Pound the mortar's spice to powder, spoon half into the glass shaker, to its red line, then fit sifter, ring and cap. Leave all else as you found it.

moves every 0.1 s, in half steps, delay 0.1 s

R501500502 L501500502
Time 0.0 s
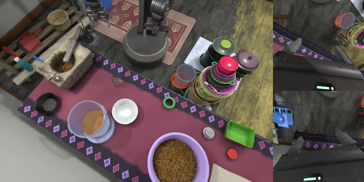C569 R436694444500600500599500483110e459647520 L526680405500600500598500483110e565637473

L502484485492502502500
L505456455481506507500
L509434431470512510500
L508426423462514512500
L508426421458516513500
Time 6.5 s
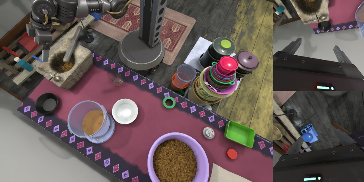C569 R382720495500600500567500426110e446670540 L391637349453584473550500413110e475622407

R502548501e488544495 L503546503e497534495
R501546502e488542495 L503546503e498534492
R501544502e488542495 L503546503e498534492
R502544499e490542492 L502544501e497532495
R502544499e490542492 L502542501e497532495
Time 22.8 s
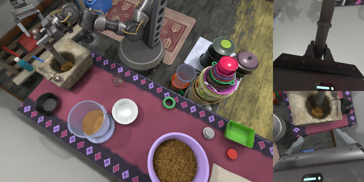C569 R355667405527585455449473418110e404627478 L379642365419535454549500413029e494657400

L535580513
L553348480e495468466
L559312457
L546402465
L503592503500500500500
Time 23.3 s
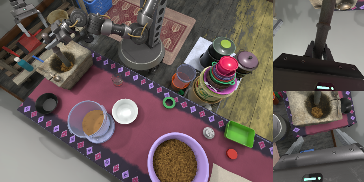C569 R355667405527585455449473418110e404627478 L387643364418534454549500413029e501661399

L455704535
L454614545
L485386529
L513298511
L518350512
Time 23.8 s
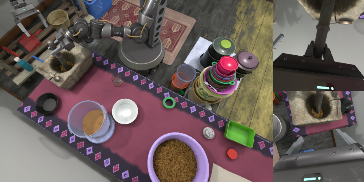C569 R354667405527585455449473418110e404627478 L382659368419536454550500413029e501665403

L503560520
L478716525
L493660529e533538522
L533438529e506494490
L562304529e483470476
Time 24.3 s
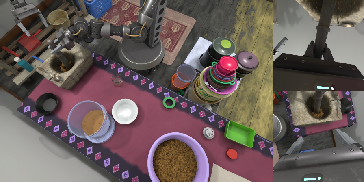C569 R355667405527585455449473418110e404627478 L380667371418533453549500413029e502667405

L565326528
L543466520
L487620497
L443708472
L450584476
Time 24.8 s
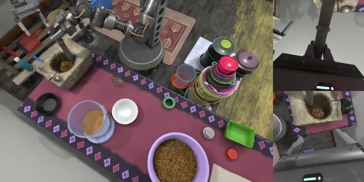C569 R355666406527585455449472418110e404627478 L389649376418534454549501413029e505666403

L478354502
L503288520e432438477
L508368521
L494572508
L470712487
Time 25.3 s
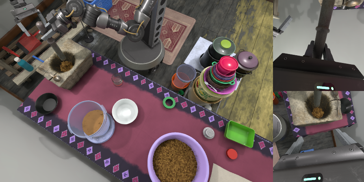C569 R355666406527585455449473418110e404627478 L383641374419535454549500413029e496660402

L476656502
L496422540
L510296576e443452488
L515326579
L511510534
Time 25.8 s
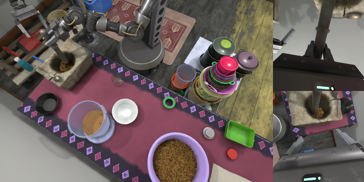C569 R355667405527585455449473418110e404627478 L378648378419535454549500413029e495661404

L498682461
L494668423e538528502
L496464453e483476484
L492290500e437434475
L498320523
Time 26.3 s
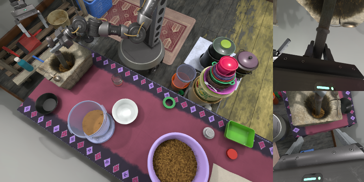C569 R355668404527585455449473418110e404627478 L378662373419536453550499413029e499663403

L501508510
L498692478
L489674466
L468458496e456464499
L449306541e409416491
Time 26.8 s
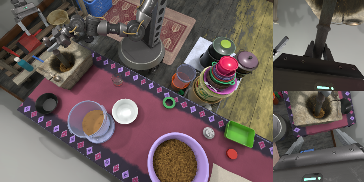C569 R355666405527585455449473418110e404627478 L376666371418534453550500413030e498664405

L446330554
L488506534
L541680485
L566658453
L540460464e517496477
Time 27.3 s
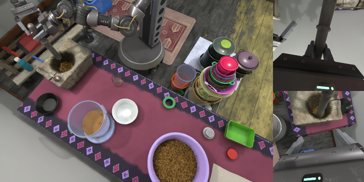C569 R355666407527585454449472419110e404627478 L369654377419534453549499413029e490658405

L502296493503500505492e456438468
L492324508e450442482
L508512506e501502504
L526694483502500501492e553560521
L522678465e543548513
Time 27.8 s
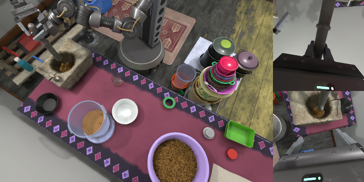C569 R355666407527585454449472419110e404627478 L373643372418534453549500413029e491655401

L488460462e471464485
L450312474e412400472
L441326483
L481502505
L539676523499500502500
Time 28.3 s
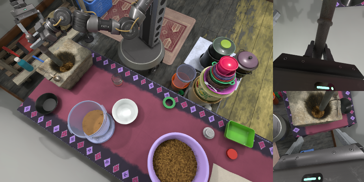C569 R355667406527585455449473418110e404627478 L368643364419536454549500413029e487650399

L569662525
L552450515
L519312503e467444470
L499338496
L512514507
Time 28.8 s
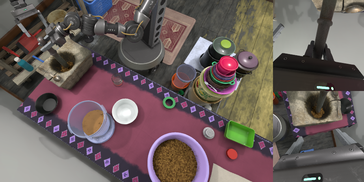C569 R355667405527585455449473418110e404627478 L375647366418535454549500413029e493657400

L528692513
L537666515
L523448517
L508312514e450442474
L497332511
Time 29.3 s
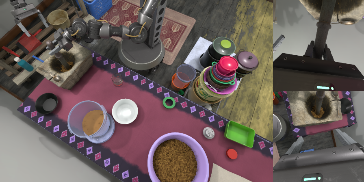C569 R355667405527585455449473418110e404627478 L380661368419536454549501413029e500663402

L505434509
L507482502
hold
hold
hold
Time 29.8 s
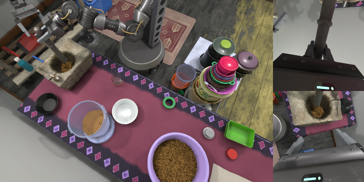C569 R355667405527585455449473418110e404627478 L379641369418535454549500413029e494657399

hold
hold
L502496446500500500490
L499522405
L499630449
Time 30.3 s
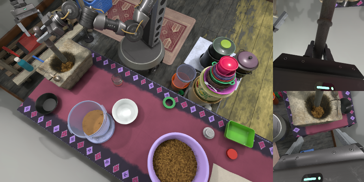C569 R355667405527585455449473418110e404627478 L378641367418535454549501413029e494656399

L502708537
L510574568
L516352535e470464487
L517316502
L514410498
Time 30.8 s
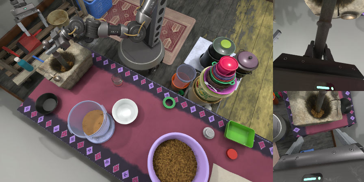C569 R355667406527585455449473418110e404627478 L378654366419535454549500413029e497661401

L510622522
L507716535
L530588521
L553352488e498472468
L566312470
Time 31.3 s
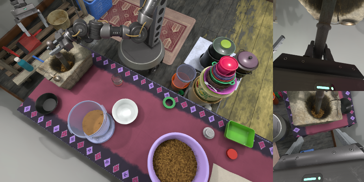C569 R355667405527585455449473418110e404627478 L380665369418534454549501413029e502666404

L555392475
L509574502
L452696523
L447630533
L478410525
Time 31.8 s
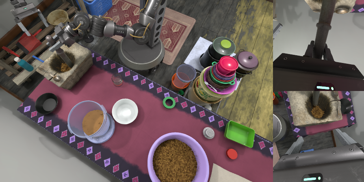C569 R355666405527585455449473418110e404627478 L385659366418534454549501413029e504665401

L509300512
L516334512497500503500
L503536520
L474708519
L483680523
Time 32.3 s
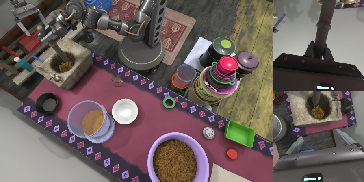C569 R355666406527585455449472418110e404627478 L382643370418534454549500413029e497661401

L522472529e505500497
L551316542e481470476
L558318540
L546436531
L501594502
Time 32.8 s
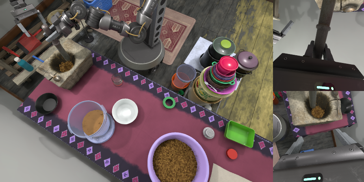C569 R355667405527585455449473418110e404627478 L386642376419535454549500413029e499663402

L456696466
L453636463
L474414488
L496292516e432436479
L503320520e446446483
